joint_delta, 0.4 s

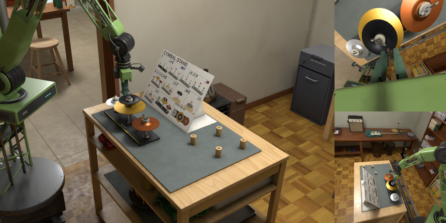R joints -1 26 119 0 35 -36, 706 16 962, 1 0 -100, 62 -79 0, 18. Torso joints 573. Base. Camera 1407 -1446 1805, -28 82 -50, 95 32 0

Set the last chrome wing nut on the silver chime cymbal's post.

R426485585503433234492 B500500500
